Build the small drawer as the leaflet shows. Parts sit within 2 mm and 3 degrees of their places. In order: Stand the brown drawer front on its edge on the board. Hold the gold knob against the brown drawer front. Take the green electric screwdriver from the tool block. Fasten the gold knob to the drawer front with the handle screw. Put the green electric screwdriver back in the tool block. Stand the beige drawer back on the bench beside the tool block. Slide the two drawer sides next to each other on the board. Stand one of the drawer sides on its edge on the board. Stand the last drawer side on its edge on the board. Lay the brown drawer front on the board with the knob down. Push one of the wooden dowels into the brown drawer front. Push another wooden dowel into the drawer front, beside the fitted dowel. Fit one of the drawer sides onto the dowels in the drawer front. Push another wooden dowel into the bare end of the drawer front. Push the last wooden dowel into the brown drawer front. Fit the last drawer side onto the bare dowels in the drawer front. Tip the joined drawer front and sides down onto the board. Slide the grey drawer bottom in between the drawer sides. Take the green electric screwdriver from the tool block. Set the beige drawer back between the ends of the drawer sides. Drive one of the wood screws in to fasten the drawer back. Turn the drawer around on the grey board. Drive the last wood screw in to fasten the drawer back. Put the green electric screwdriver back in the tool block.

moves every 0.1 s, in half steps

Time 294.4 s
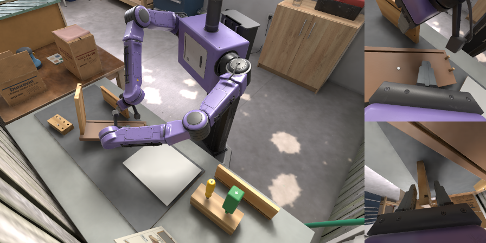C547 R427703462455579541432500426045e453603501 L440704428509563577599501488000e517648386

R498502499
R499502497501500498460
R498502499501500498460 L501514498
R498502499500500500470
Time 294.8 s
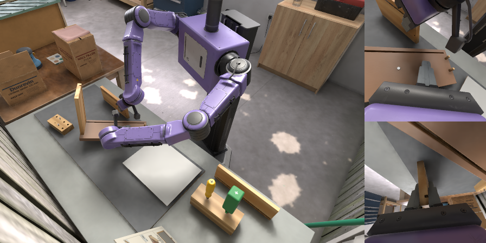C547 R427704462456580541432501426019e453603501 L440704428509563577599501488000e517648386

hold
hold
hold
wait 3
R499490497
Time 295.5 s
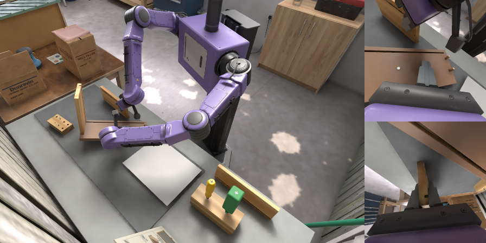C547 R427704462456580541432500426019e453603501 L440704428509563577599501488000e517648386

R499478497
R501456498498502499500
R503436497494502498500
R509414493489504496500
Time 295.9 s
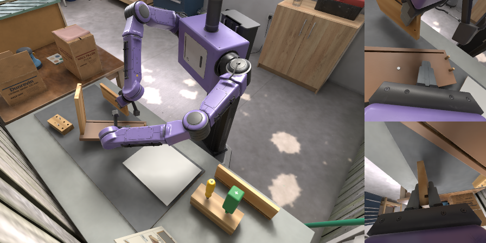C547 R427697462456581540432499427019e453598504 L440704428509563577599501488000e517648386

R518400487484504492500
R525390484476506489500
R530384481471508487500
R533382480469510486500
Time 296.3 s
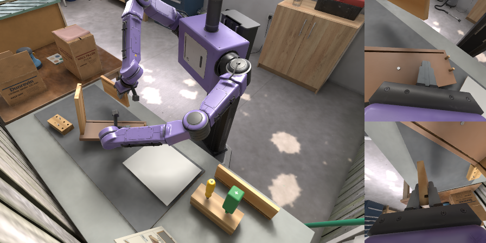C547 R431680460462587531430494429019e453586516 L440704428509563577599501488000e517648386

R534384478470510484500
R532400478468508484500
R534422476465508485500e495476564
R537454475463510484500e487490557
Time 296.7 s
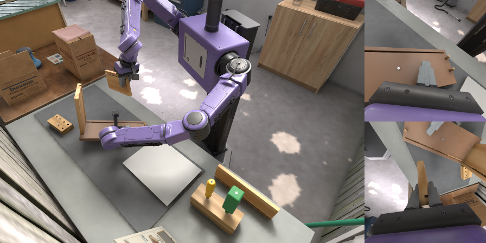C547 R438658456473596511424486436019e452579529 L440704428509563577599501488000e517648386

R538476473463510484500
R538494473462510482500
R538500473462510482500
R538500473462510482500
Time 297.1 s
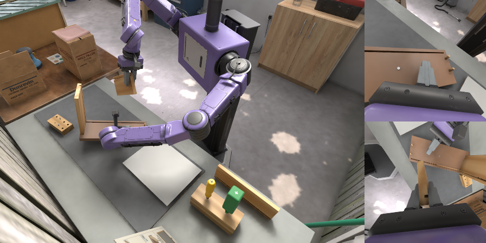C547 R445655451484598488419480446019e448581539 L440704428509563577599501488000e517648386

R538498473461510484500
R538498473461510484500
R538498473459510483500 L500512500
R538498473459510483500
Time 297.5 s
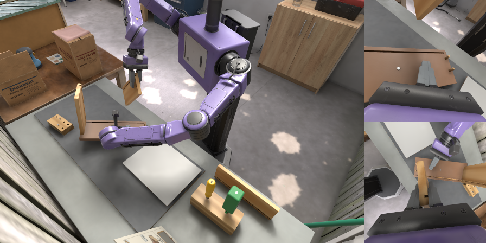C547 R452655447491594468414477455019e443586546 L440704428509563577599501488000e517648386

R537498475461510484500
R537496475462510482500
R537496475462510482500
R535496475461510483500
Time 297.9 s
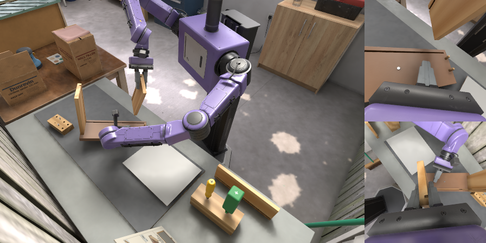C547 R460654442499582443408477469019e440591552 L440704428509564577599501488000e517648386

R534496476461510483500
R534498478463510484500
R531500480465508485500
R523512483473506488500
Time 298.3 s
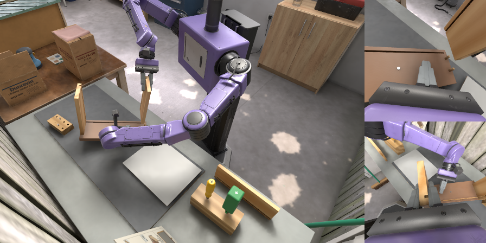C547 R467653438502566425404480480019e437595555 L440704428509564577599501488000e517648386

R513522488480504490500
R503526493
R497524497
R496516499
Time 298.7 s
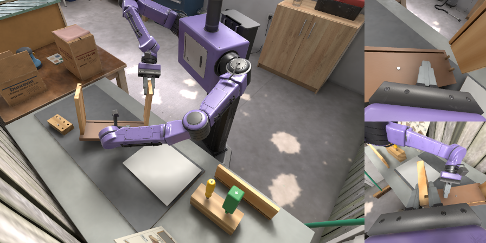C547 R468657436504558419403482483019e434602554 L440704428509564577599501488000e517648386

hold
hold
R496500499
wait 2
R496504499
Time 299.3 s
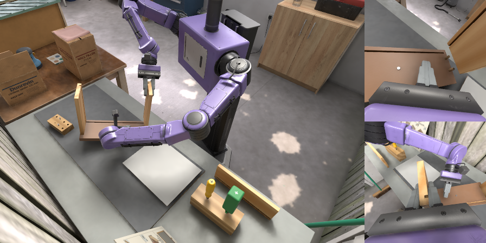C547 R468658436504559419403482483019e434602554 L440704428509564577599501488000e517648386

R496506499
R494512498498502499500
R493516497497502501500
R493518497
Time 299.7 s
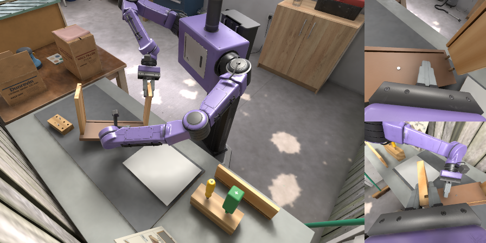C547 R468660436503558419403482484019e433604554 L440704428509564577599501488000e517648386

R494516498
R496516499
R496514499
R496512499
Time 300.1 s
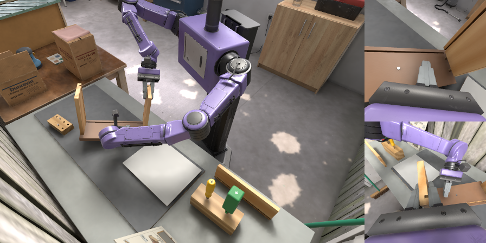C547 R467663436502558418403481484019e432606553 L440704428509564577599501488000e517648386

R494516498
L501514498
R493518497
hold
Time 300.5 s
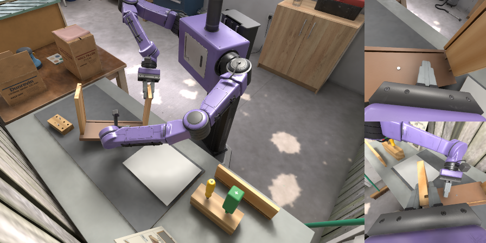C547 R467663436503557418403481484019e432607554 L440704428508564576599501488000e517648386

hold
R493514495
R495508496 L501516498
R495500496
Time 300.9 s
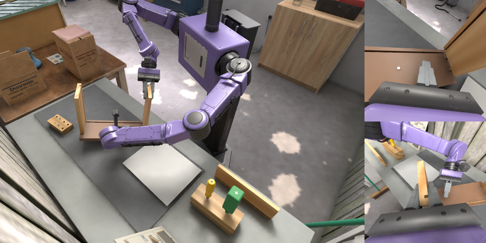C547 R467663436503557418403481484019e432607554 L440704428508564577599501488000e517648386

R497494497 L501514498
R499490497
hold
R498494499 L498512499
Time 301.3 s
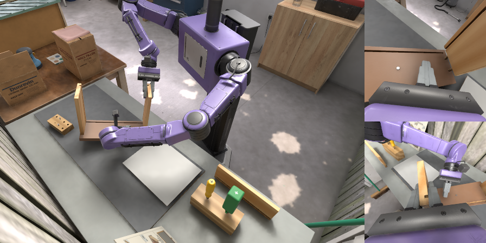C547 R467661436502558418403481484019e433605554 L441704428509563577599501488000e517648386

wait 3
R498502499
R497502501
hold
R497502501
R497504501
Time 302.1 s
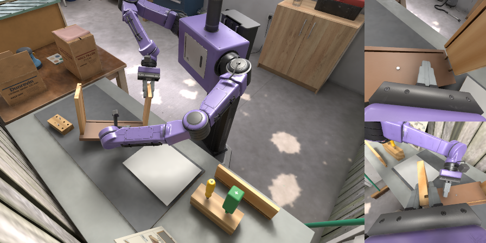C547 R467661436502558418403481484019e433605554 L441704428509564577599500488000e517648386

R496506499
R496510499
R496512499
R494514498
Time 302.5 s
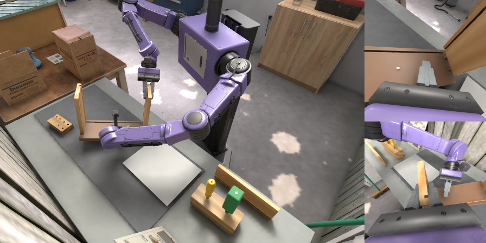C547 R467662436502558418403482484019e433606554 L441704428509564577599500488000e517648386

R494514498
hold
R493516497
L498514499
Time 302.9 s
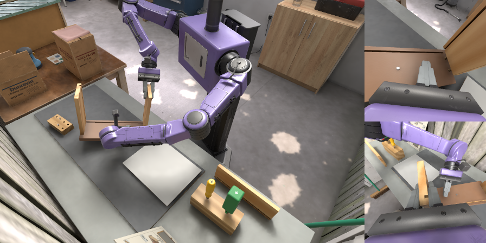C547 R467663436502557418403481484019e432606554 L441704428509564576599501488000e517648386

hold
R493516495
hold
hold
R493512495
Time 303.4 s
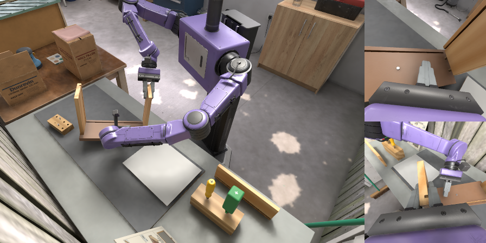C547 R467663437502557418403481484019e432606554 L441704428508564577599501488000e517648386

R495506496
R495500496
R497496497
R499494497
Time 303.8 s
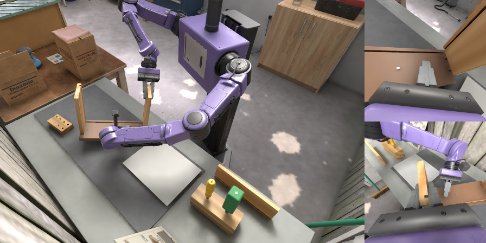C547 R467662436502558419403482484019e433606554 L441704428509563577599500488000e517648386

R501494498
hold
L499512497
R496506499
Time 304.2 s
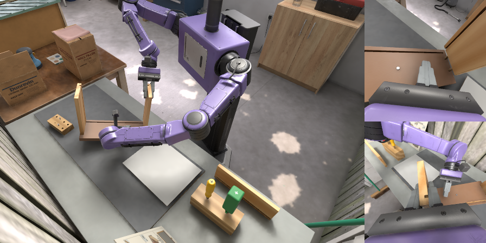C547 R468662436502558418403481484019e433605554 L441704428509563577599500488000e517648386

R496510499
R496514499
R496514499
R496514499
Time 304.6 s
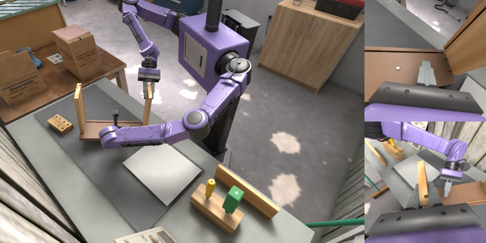C547 R467663437502557418403481484019e432607554 L441704428509564577599501488000e517648386

R495514496
L498514499
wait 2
R493516495
hold
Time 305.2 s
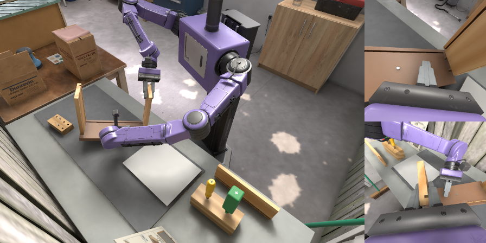C547 R468663437502557418403481484019e432607554 L441704428509564577599501488000e517648386

R494516498
R494516498
R494516498
hold
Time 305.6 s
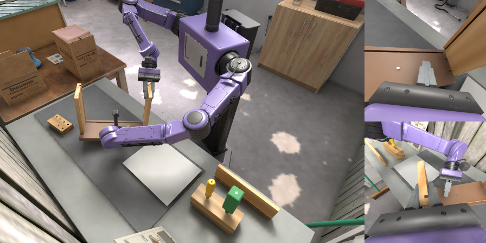C547 R467663437503556417403481484019e432608555 L441704428508564577599501488000e517648386

hold
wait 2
L499498497
L499488497
L501460498
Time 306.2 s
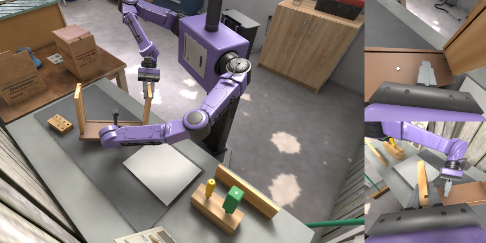C547 R467663437503556417403481484019e432607555 L441703428509564576599500488000e517648385

R495516496 L504428500500500500500
L509400499501498503500
L513386500
L515378499504498501500
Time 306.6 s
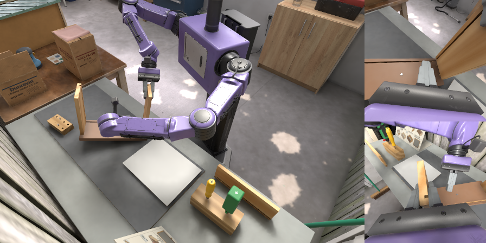C547 R467663437503556417403481484019e432608555 L442687428507564576599501489000e521641381

L517376500504498501500
L517374500504498501500
L516376502503498503500
L519380501505496504500
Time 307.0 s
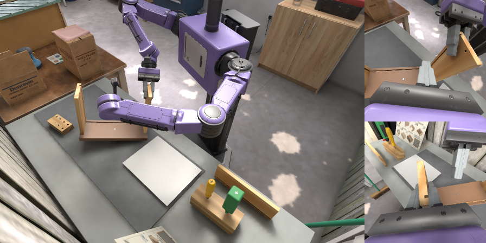C547 R467663437503556417403481484019e432607555 L446660429504563577600504491000e526632377

L527390502505496504500
L545412504508492507500
L566438505509490510500
L588468509512486513500
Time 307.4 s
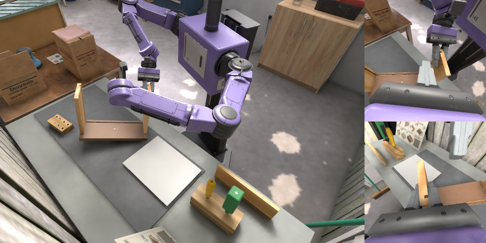C547 R467663437503556417403481484019e432608556 L456645430497560580600509497000e536628372

L598488511514484514500
L586508509513486511500
L562518506509490510500
L530526500507494505500
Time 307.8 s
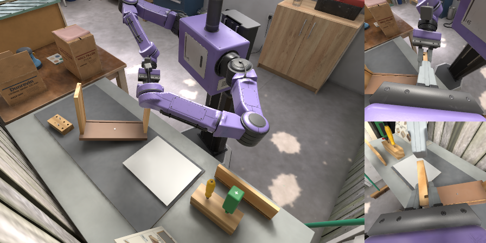C547 R467664437503558418403481484019e432607555 L471646432485554583598517507000e558631368

L509528499
L501520498
L497512501
hold
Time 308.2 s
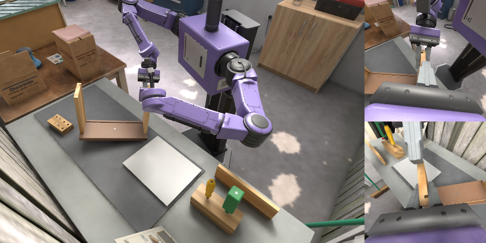C547 R467664437503558418403482484019e432607555 L471649432485553583598517507000e561632368

L496504499
hold
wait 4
L496502499
hold
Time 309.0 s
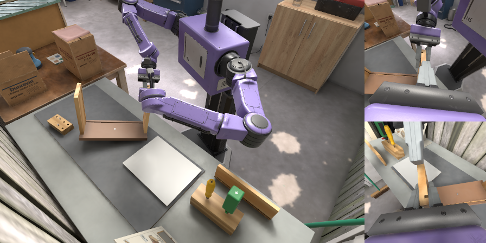C547 R467664437503558418403482484019e432607555 L471649432485553583598517507000e560632368

L496502499
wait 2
L496502499
R496510499 L496506499
R494514498 L496510499
R494518498 L496512499499500502500
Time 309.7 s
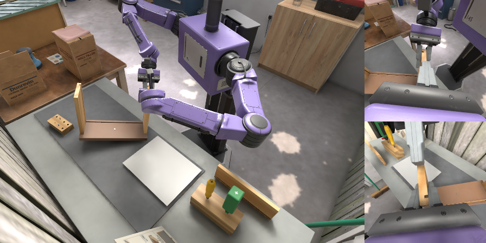C547 R467664437503558418403482484019e432607554 L471649432485553583598517507000e560633368

R493520495 L494514498
R493522495 L494516498
R493524495 L493520497
R491526497 L491524497
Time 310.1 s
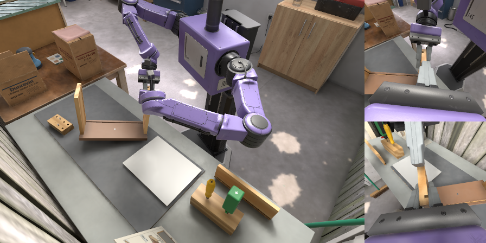C547 R467665436502558419403481483019e432607553 L471651432484553584598518507000e560633368

R490528498 L491526497500500500500
R490528498 L488528498
R488530498 L488532498
R488532498 L486534497
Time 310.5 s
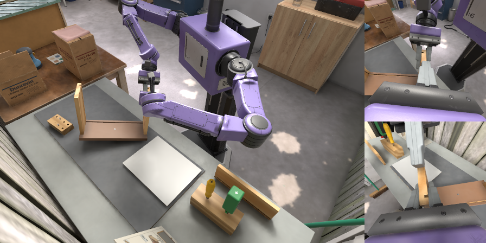C547 R467666436502558418403481483019e432609553 L471652432484551584598519507000e560634368

R488532498 L487536495
R488532498 L485536494497498497500
R488532498 L485536494
hold
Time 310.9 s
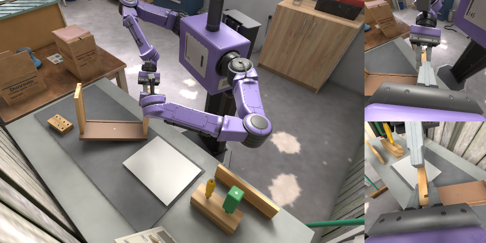C547 R467667436503557418403481483019e431610553 L471653432484550585598520507000e560634368

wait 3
L484534496
hold
hold
L485536494
R487528500 L483536494
L483538494
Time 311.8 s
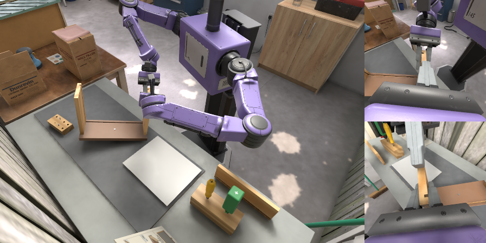C547 R467667436503557418403481483019e431610553 L471653432484550585598520507000e560634368

L482538496
R485528499
hold
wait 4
R487526500 L485534494
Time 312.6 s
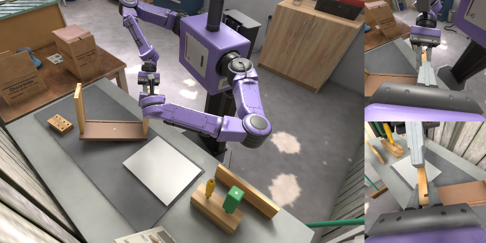C547 R467667436503557418403481483019e431610553 L471653432484549585598520507000e560634368

R490522498 L487530495494498498500
R490518498 L491522497496498499500
R492512499501500498500 L494512498498500499500
R494506500500500500500 L496506499498500499500
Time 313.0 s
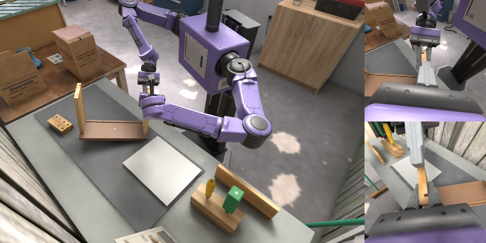C547 R467667436503557418403481483019e431610553 L470653432484549586598520507000e561634368

R496502499 L498500499
R498498499 L500492494498500499500
L503482486498500499540
R500498500 L504472472500498500540
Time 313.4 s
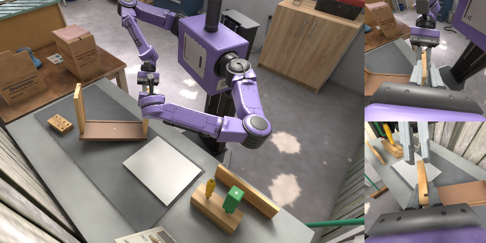C547 R466667436503557418403482483019e431610553 L470652431484549586598520507019e561634368

R500498500 L502472460498494499526
L498498454498490499500
L493530457499488497500
L493570467499488497500
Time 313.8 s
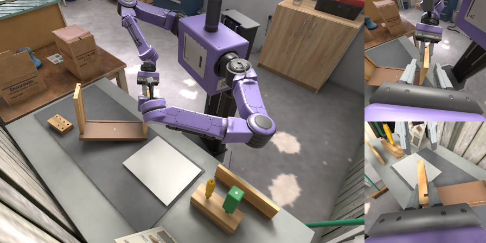C547 R466667436503557418403482483019e431610553 L470652422479550584597519513045e564633368

L493592478
L495588490498494499500
L498564495
L500536500
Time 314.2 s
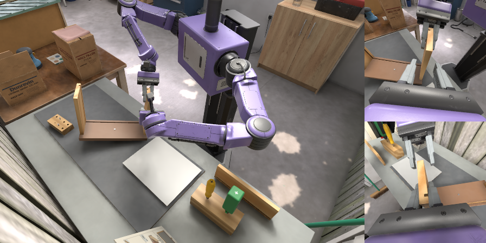C547 R466667435503557418403482483019e431609553 L469665420477550583597518516045e566635368

hold
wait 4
R502498501 L502500501
R503498503 L504500501
hold
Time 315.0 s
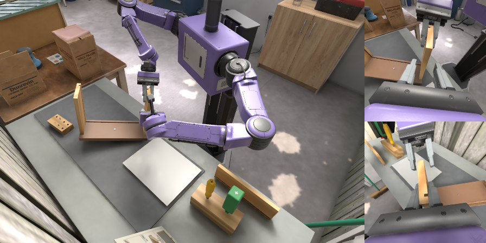C547 R467667436503557418403482483019e431610553 L469667420476551583597519516045e566636368

hold
hold
hold
L499504508e497510501
L495510519502498501500
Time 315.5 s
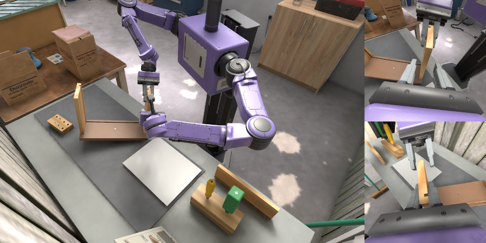C547 R467667436503557418403482483019e431610553 L469667420476551583597519516045e566636368

L491520535
L489528547503500499500
L488530551
L486530548
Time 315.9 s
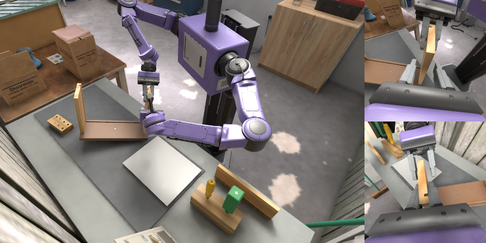C547 R467667436503557418403482483019e431610553 L467672428477549584597518517045e563639369

L490522539
L494516528
L497508514
L500504506
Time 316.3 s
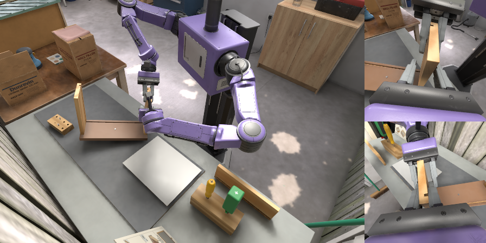C547 R467667436503557418403482483019e431610553 L466675433476550584597518517045e560641369

hold
hold
hold
L500498500500500500460
L500498500500500500460
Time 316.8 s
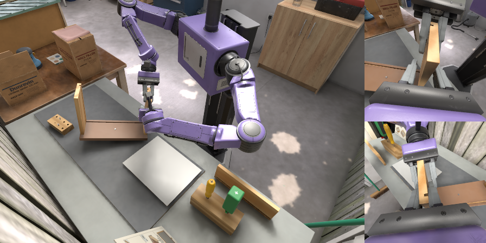C547 R467667436503557418403482483019e431610553 L466675433476550584597518517027e560641369

L500498500500500500473
hold
hold
R502500501
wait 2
R502500501499500502510
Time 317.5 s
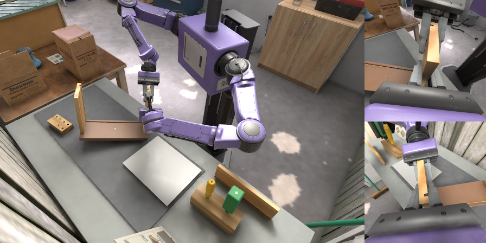C547 R467667436503557418403482484019e431610553 L466675433477550584597518517019e560641369

R502500501499500502508
hold
L502500501
R500500500500500500523
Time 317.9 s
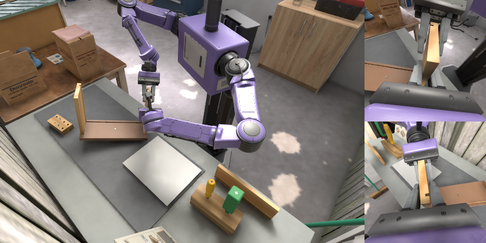C547 R467667436503557418403481484030e431610553 L465675433477550584597518517019e560641369

hold
hold
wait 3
R501496503
R502484505
